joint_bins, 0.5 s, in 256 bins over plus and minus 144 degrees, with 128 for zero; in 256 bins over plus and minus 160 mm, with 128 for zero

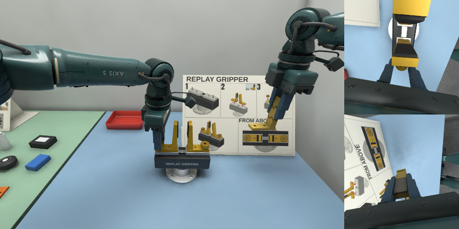R joints 127 41 -118 77 -63 94 -62, 520 -278 1006, 1 1 -100, -100 -5 -1, 23. L joints 115 12 -115 76 -62 79 137, 513 43 906, 1 2 -100, -99 16 -1, 33. Torso joints 264. Base. Head 1 29. Camera 120 1 1218, 87 1 -49, 1 -100 0

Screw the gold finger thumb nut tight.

128 128 128 128 128 128 128 24 127 128 129 128 127 128 119 44 129 128 128 128 128 128
